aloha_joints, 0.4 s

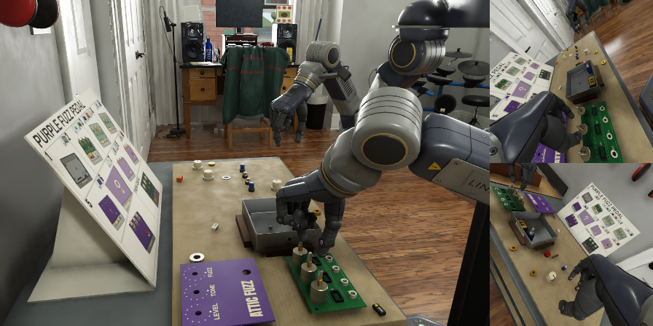R joints 67 38 -57 128 51 -100 2, 398 -214 133, 2 1 -100, 90 43 2, 31, tips 15 15 124, 15 79 125, 6 43 74, -10 40 66, -22 39 59. L joints 59 62 -68 91 88 -82 -45, 480 207 102, 1 -3 -100, -34 94 -3, 16, tips 15 -25 125, 15 -68 126, 6 -43 74, -10 -40 66, -21 -39 60. Torso joints 486. Base. Camera 669 680 405, -17 -93 -34, -99 17 1
[1.031, 1.075, -1.196, 1.592, 1.543, -1.439, -0.791, 0.16, 0.015, -0.025, 0.125, 0.015, -0.068, 0.126, 0.006, -0.043, 0.074, -0.010, -0.040, 0.066, -0.021, -0.039, 0.060, 1.161, 0.669, -0.990, 2.238, 0.883, -1.751, 0.026, 0.32, 0.015, 0.015, 0.124, 0.015, 0.079, 0.125, 0.006, 0.043, 0.074, -0.010, 0.040, 0.066, -0.022, 0.039, 0.059, 0.486, 0.000, 0.000, 0.000]

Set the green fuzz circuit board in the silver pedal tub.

[1.042, 1.017, -1.229, 1.575, 1.499, -1.410, -0.836, 0.16, 0.015, -0.025, 0.125, 0.015, -0.069, 0.126, 0.006, -0.043, 0.074, -0.010, -0.040, 0.066, -0.021, -0.039, 0.060, 1.162, 0.669, -0.990, 2.238, 0.883, -1.751, 0.026, 0.32, 0.015, 0.014, 0.124, 0.015, 0.079, 0.125, 0.006, 0.043, 0.074, -0.010, 0.040, 0.066, -0.021, 0.039, 0.059, 0.486, 0.000, 0.000, 0.000]
